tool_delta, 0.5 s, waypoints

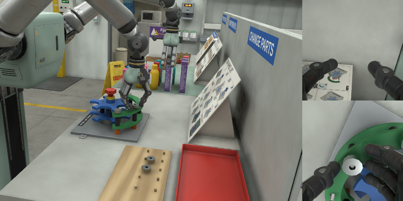R -40 376 1007, 0 100 0, -93 0 -36, 33, tips 0 -26 145, 23 25 147, 0 24 147, -23 24 146. L 107 281 1348, 0 100 -1, 16 1 99, 41, tips 0 30 145, 23 -102 129, 0 -28 146, -23 -100 131. Base. Camera 495, 2 34 94, 100 -6 0

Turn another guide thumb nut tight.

R500500500500499370490t500505500i500494500m500495500r500496500 L500499500499501500501t500499500i500501500m500500500r500497497 B500500500
